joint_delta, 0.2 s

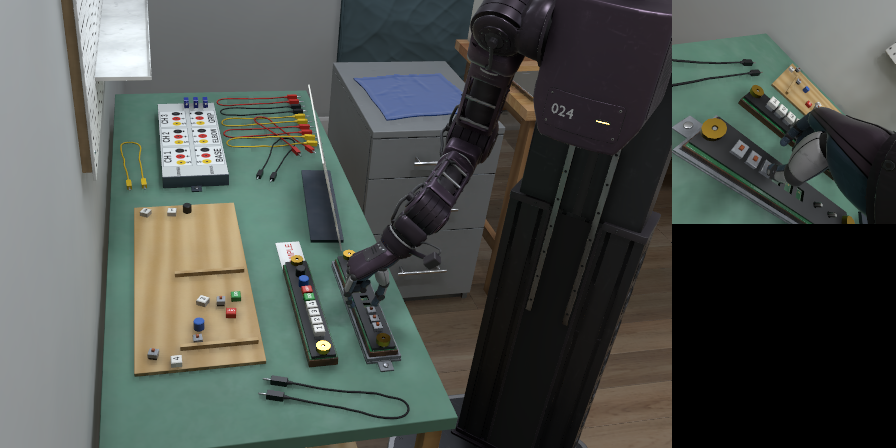R joints -30 13 -4 120 -23 -70 62, 279 -252 56, 0 0 -100, 69 -72 0, 17, tips 12 18 104, 12 61 105, 5 36 62, -8 34 54, -18 33 50. Torso joints 781. Base. Camera 1223 226 896, -73 -42 -54, -54 84 7

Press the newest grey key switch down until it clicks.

R508505503498507495496499t500500500i500500500m500500500r500500501l500500500 T499 B500500500
